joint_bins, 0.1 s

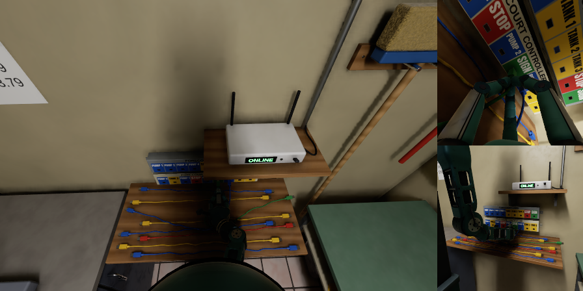R joints 17 -3 73 77 -51 -29, 546 -12 952, 100 1 -8, 5 -86 50, 0, tips 0 -6 153, 10 6 151, -6 3 154. Torso joints 834. Base. Camera 109 -2 1733, 68 -2 -73, -3 -100 0

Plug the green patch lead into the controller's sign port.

128 128 128 128 128 128 32 128 128 128 128 128 128 128 128 128 128 128 128 128
